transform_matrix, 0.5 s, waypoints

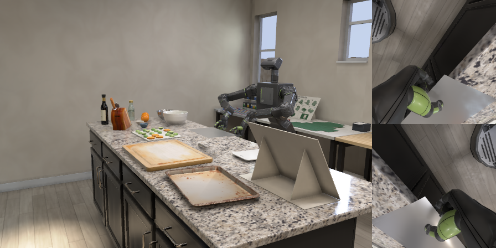R 531 -122 0, 93 31 -22, -20 -7 -98, 19, tips 15 23 124, 15 70 125, 7 44 74, -10 40 67, -22 39 60. L 536 121 -2, 93 -30 -21, 20 -7 98, 19, tips 15 -23 124, 15 -71 125, 6 -44 75, -10 -40 66, -21 -39 59. Base. Camera 1943 2178 534, -43 -88 -18, -90 44 0
right matrix: 0.316 -0.205 0.926 0.531 -0.949 -0.065 0.310 -0.122 -0.003 -0.977 -0.215 0.000; gripper: 0.019; thumb: 0.015 0.023 0.124; index: 0.015 0.070 0.125; middle: 0.007 0.044 0.074; ring: -0.010 0.040 0.067; little: -0.022 0.039 0.060
left matrix: 0.308 0.196 0.931 0.536 0.952 -0.069 -0.300 0.121 0.006 0.978 -0.207 -0.002; gripper: 0.019; thumb: 0.015 -0.023 0.124; index: 0.015 -0.071 0.125; middle: 0.006 -0.044 0.075; ring: -0.010 -0.040 0.066; little: -0.021 -0.039 0.059
base: 0.000 0.000 0.000

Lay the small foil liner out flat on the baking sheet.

right matrix: 0.316 -0.206 0.926 0.531 -0.949 -0.066 0.309 -0.122 -0.003 -0.976 -0.216 0.000; gripper: 0.006; thumb: 0.015 0.033 0.124; index: 0.015 0.063 0.125; middle: 0.007 0.044 0.075; ring: -0.010 0.040 0.066; little: -0.021 0.039 0.060
left matrix: 0.310 0.202 0.929 0.536 0.951 -0.073 -0.301 0.121 0.007 0.977 -0.215 -0.002; gripper: 0.006; thumb: 0.015 -0.032 0.124; index: 0.016 -0.062 0.125; middle: 0.006 -0.044 0.074
base: 0.001 0.000 -0.001
